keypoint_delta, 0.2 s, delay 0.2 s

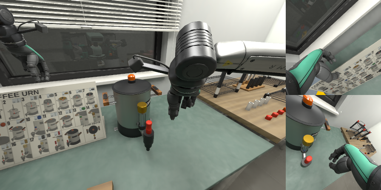R 98 211 260, 1 100 0, 37 0 93, 5, tips 16 38 124, 25 59 127, 7 57 125, -10 41 62, -21 40 56. L -445 149 427, 9 96 -26, 33 -28 -90, 36, tips 15 -21 125, 24 -73 126, 6 -73 126, -10 -40 66, -21 -39 59. Base. Head 0 12. Camera 1195, 0 48 88, 100 0 0

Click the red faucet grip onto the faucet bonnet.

R540493493488499467513499532t500482500i499516499m500517501r500500504l500499503 L501475423503497492497502508t500505500i500496500m500496500l500500500 B500500500
